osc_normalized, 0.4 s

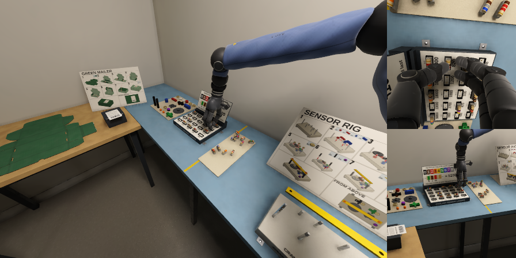R 780 5 76, -6 6 -100, -77 64 9, 10, tips 0 -15 175, 15 17 177, -15 17 177. Camera 142 11 540, 77 13 -62, 16 -99 0

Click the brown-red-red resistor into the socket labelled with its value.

[-0.481, -0.066, 0.038, -0.025, -0.019, -0.049, 0.79, 0.000, -0.016, 0.006, 0.000, 0.006, 0.005, 0.000, 0.009, 0.003]
